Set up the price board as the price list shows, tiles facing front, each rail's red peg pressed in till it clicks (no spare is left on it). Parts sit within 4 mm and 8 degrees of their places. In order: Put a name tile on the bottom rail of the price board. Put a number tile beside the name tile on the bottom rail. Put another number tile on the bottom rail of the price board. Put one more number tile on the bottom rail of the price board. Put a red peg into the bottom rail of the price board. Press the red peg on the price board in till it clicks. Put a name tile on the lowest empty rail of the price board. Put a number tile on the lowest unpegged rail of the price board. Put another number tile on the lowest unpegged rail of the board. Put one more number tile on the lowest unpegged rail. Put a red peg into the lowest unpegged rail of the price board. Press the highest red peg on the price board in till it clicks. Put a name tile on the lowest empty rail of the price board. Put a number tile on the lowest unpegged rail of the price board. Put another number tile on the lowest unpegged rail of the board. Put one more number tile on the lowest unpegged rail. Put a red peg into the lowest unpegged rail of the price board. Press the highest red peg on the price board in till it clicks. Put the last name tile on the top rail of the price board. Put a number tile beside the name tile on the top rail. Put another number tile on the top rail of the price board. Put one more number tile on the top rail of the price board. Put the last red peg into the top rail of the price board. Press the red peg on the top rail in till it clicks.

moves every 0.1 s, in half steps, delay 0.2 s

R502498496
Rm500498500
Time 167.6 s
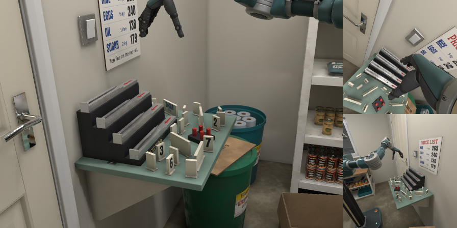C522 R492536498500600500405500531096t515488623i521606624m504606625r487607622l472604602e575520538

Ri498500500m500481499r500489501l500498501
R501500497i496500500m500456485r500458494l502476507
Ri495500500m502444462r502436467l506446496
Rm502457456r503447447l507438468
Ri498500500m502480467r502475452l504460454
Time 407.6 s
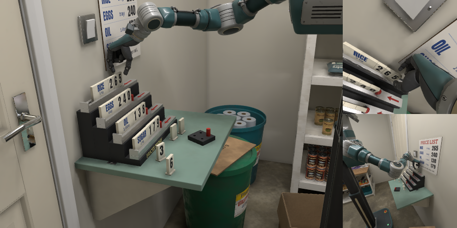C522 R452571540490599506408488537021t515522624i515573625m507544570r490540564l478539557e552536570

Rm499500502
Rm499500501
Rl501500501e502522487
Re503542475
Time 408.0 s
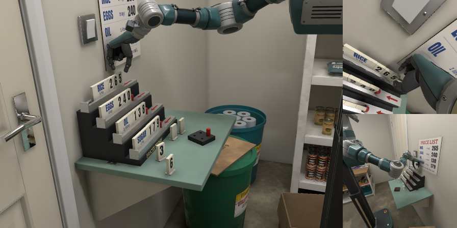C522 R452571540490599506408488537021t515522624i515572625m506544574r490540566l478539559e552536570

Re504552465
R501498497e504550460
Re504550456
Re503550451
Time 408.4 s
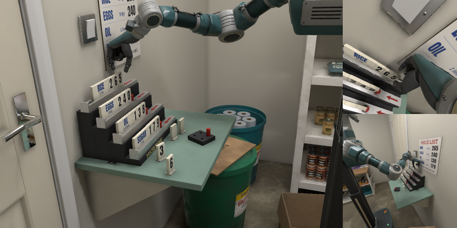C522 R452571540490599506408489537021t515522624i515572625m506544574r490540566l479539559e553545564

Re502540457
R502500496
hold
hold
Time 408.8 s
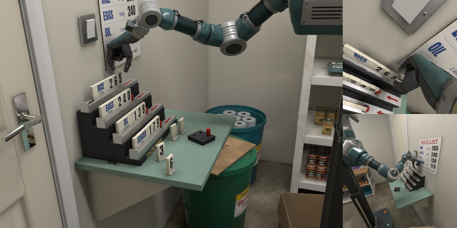C522 R452571540490599506408489537021t515522624i515572625m506544574r490540566l479539559e554553556

R527498491501500502500t500501500i500498500
R558496479502498503500t500504500i500495500
R591496468503498505500
R608496462501498506500t500502500i500497499
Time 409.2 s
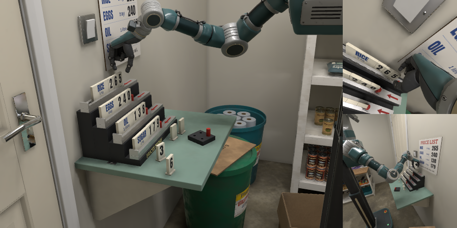C522 R457571539489599506408487537019t515523624i515571625m506544574r490540566l479539559e558555557

R616500460501500506500t501506499i501493498m500500498r500501498l500500498
R616506460501500506500t500498500i500499500m501500500r500501500l500500501
R612520460501498506500t500502500i500496500m500500499l500500499
R610536461503498505500t500505499i500494499m500500498r500500498l500500498e595518515
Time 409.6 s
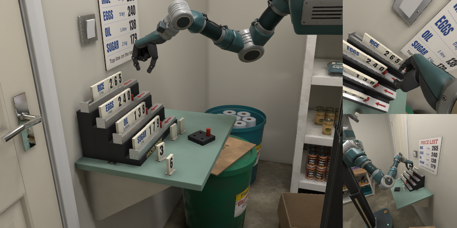C522 R479571531483598508409482536011t515528623i516565624m506544573r490541565l479539559e574561560

R604554463502498503500t501510498i501490497m500500497
R597566467500498504500t500498501i500504501m500500502r500499501l500500501
R589576469500500504500m500500502r500500502l500500502
R586582469500500504500i499508502
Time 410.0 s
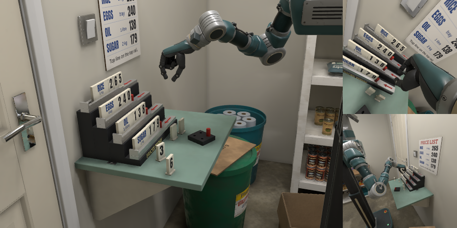C522 R500580525479597508409478535003t516533623i516559623m506543571r490540564l479539557e595565562

R583584471503498505500m500500501r500500501l500500501e597492497
R583584471503498505500e590486497
R579584473e580484493
R572580475500500504500e570488488
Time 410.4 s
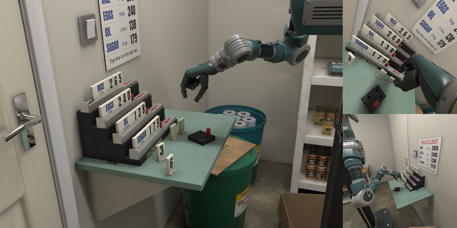C522 R517597519475596510410474534014t515526625i515567625m506543574r490540566l478539559e615564561

R548568483e548492490
R524550490
R507526496
R499510498
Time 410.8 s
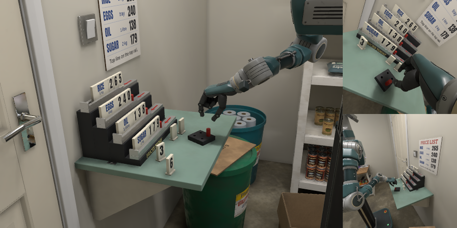C522 R528611516473596510410472534014t515526625i515567625m506543574r490540566l478539559e625563558

hold
hold
hold
hold
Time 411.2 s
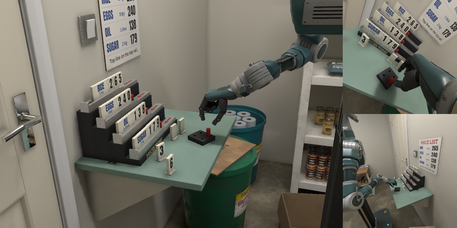C522 R528613516474596510410472534014t515526625i515567625m506543574r490540566l478539559e625563558

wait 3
R499514498
R497528499
R499542498
R499546498
R501540497
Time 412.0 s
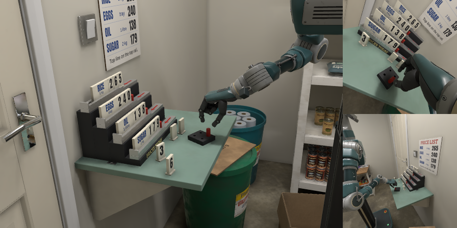C522 R527616516474596510410472534014t515526625i515567625m506543574r490540566l478539559e625564557

R501526497
R501512497
hold
hold
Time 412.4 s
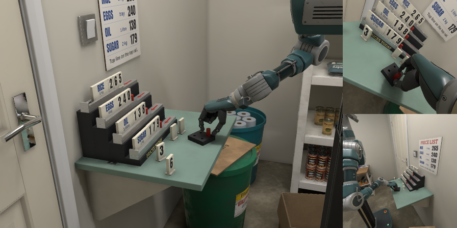C522 R527623516473596510410472534014t515526624i515567625m506543574r490540566l478539559e625565555

hold
Rt500506500i500496500
hold
R500502500501500502500i500496500
Rt500505500i500495500
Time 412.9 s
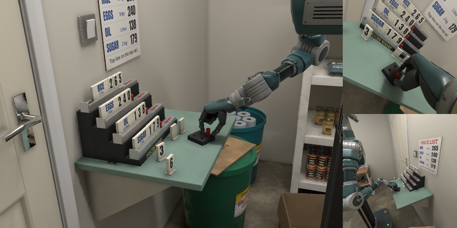C522 R527623516474596509410472534008t515530624i515564625m506543574r490540566l478539559e625565555

Rt500504500
Rt500504500i500495500
Rt500502499i500497499
Rt501506498i501493498m500500498r500500498l501500499
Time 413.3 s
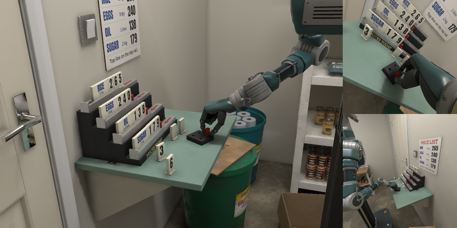C522 R527624516473596510410471534003t515534625i515561626m506543574r490540566l478539559e625565555

Rt501510496i502489496m500500497r500500497l501500497
Rt501511496
Rt501512496i502489496m500500497r500500497
Rm500500497r500500497l501500498
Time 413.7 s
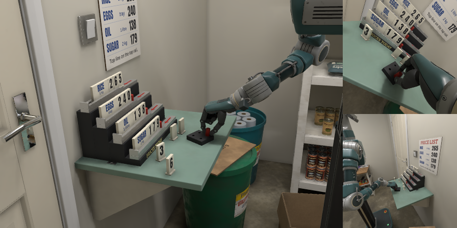C522 R527624516473596510410471534002t515535624i516560625m506544572r490540564l479539557e625565555

R499488498m500500497l501500498
R499470498m500500497r500500497l500500498e497492514
R496448500m500500497r500500497l500500498e495488522
R489428502500498500500e490486525
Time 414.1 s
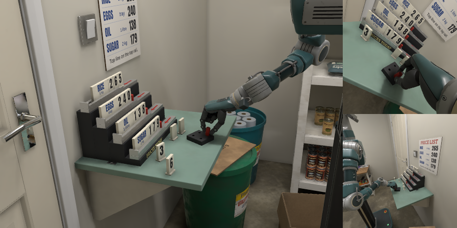C522 R527621516473596510410471534002t515535624i516559625m507544569r491540561l479539555e625564556

R470418511499498498500m500500497r499501498l500501498e475488529
R444418527501496497500e454488535
R422422538500494496500e435488539
R412424544498492497500m500501498r500501499l500501499e426486540
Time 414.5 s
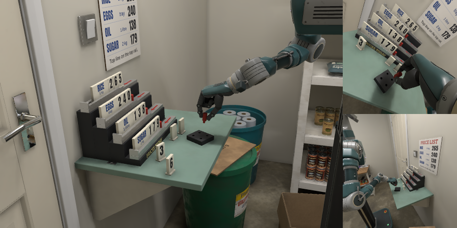C522 R522606519474596509410472533002t515535624i516559625m507544565r490540558l479540553e620562561

R408428544498492497500e422482538
R408430544499494498500e420480534
R406434545501494497500r500501499l500501499
R404442547500492496500
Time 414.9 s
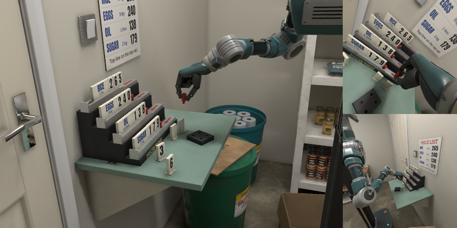C522 R503591528476597507407475528003t515535624i516559625m507545563r490541557l478541552e604559568

R401450549498492497500
R397458551498492497500t502512497m500500499r500501499
R396464552498492497500
R394466553501492497500e420466507
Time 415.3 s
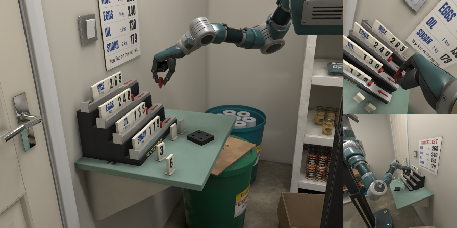C522 R482581539479598505405478523003t515535624i516559625m507545563r490542556l478542551e587555572

R399476545499494498500
R407490536499494498500
R424506521
R443512511
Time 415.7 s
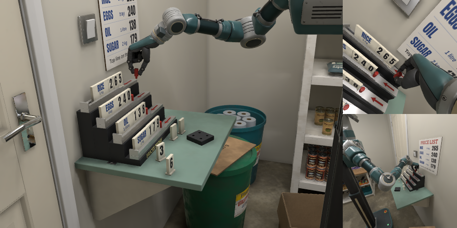C522 R461576548481598503404481518002t515535624i516560625m507545562r490543556l478542551e571549572

R469512503
R488506500
hold
hold
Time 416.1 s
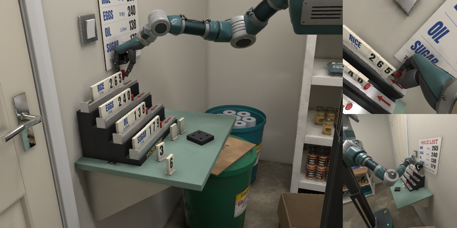C522 R453578550481598503403481518002t515535624i516560625m507545562r490543556l478542551e565549569

hold
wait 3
R502498496
R504498495
hold
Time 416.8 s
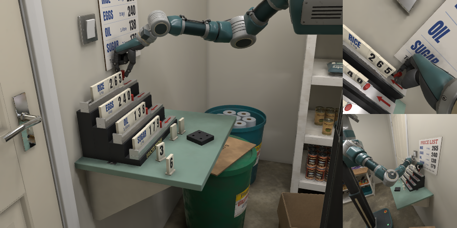C522 R453578550481598503404480518002t515535624i516560625m507545562r490543556l478542551e565549569

hold
hold
R500506493501500497500
R499512487500500496500
R495512477499500494500
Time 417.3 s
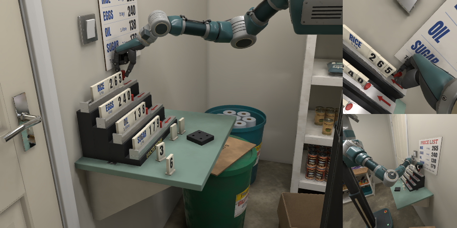C522 R453578550481598503403481518002t515535624i516560625m507545562r490543556l478542551e565549568

R493508469500502496500
R491504461
R488502458
R488498465
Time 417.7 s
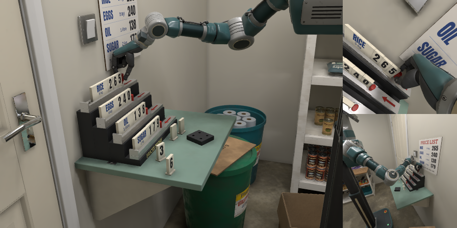C522 R452581545484599503403484519002t515535624i516560625m507545562r490543556l478542551e561550565

R491496470
R495496480
R498496485
R499496491
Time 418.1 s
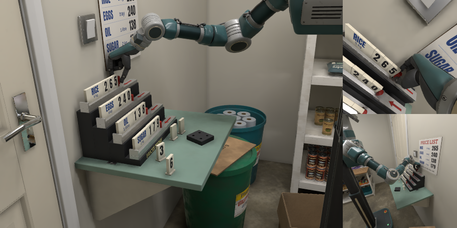C522 R450580539484599503403484519002t515535624i516560625m507545562r490543556l478542551e558551562

hold
R502494499
R503494501
hold
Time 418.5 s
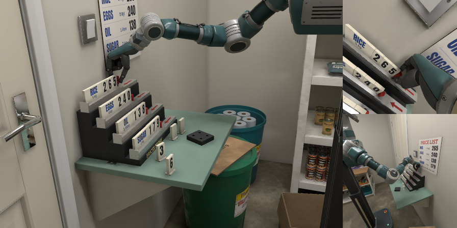C522 R449580538484599503403484519002t515535624i516560625m507545562r490543556l478542551e558551561

hold
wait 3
R502502496499500503500t502517494i502485495
R504508495t502519493i502484494
R504510495499500503500
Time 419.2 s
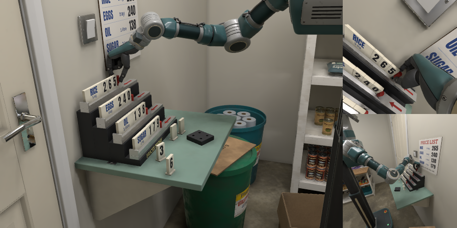C522 R449580538484599502403484519002t515535624i516559625m507545562r490543556l478542551e558551562

R502508496i503483494
R501506497
R499504498
R500504500
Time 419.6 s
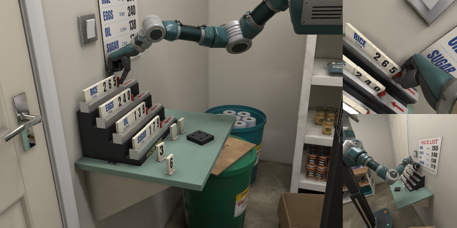C522 R450581538483598502403482519002t515535624i516560625m507545562r490543556l478542551e559552561

R500504500
R500504500
R499504498
R501506497
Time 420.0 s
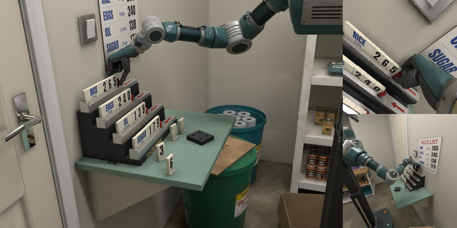C522 R449582539483598502403483519002t515535624i516560625m507545562r490543556l478542551e559552561

R502508496
R503512498
R503514498
R503514498
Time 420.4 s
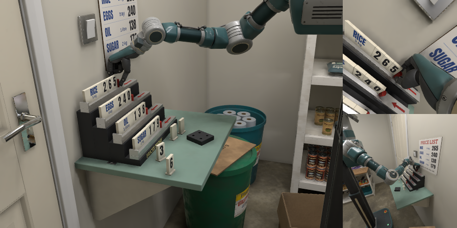C522 R449583539482598502403482519002t515536624i516560625m507545562r490543556l478542551e559553561

hold
hold
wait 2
R503512498t504525489i505475489m500500501
R503516498t504528487i505472487
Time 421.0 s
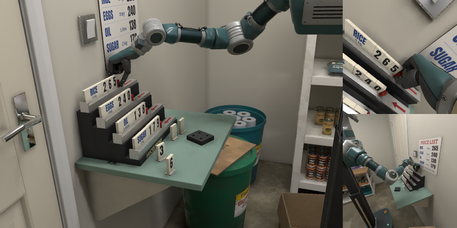C522 R449584539482598502403482519001t515536624i516560625m507545562r490543556l478542551e559553561

R503518498t504529486i506471486
R503522498
R503526498t504528487
R505530497
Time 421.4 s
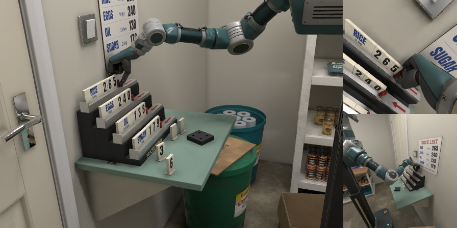C522 R450584539482598502404482519000t515537623i516560625m507545563r490543556l478542551e560553561

R503534498
R503536498
hold
hold
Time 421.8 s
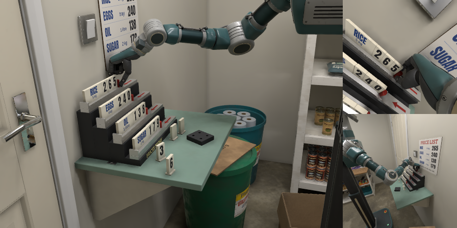C522 R450584538481598502404481519000t515538623i515561625m507545563r490543556l478542551e560553561

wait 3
R501520497501500497500t502514495i503484494e503500505
R501506497502500499500t501500500i500499500
R501502497t500499500i500501500
Rt500498500i500501500
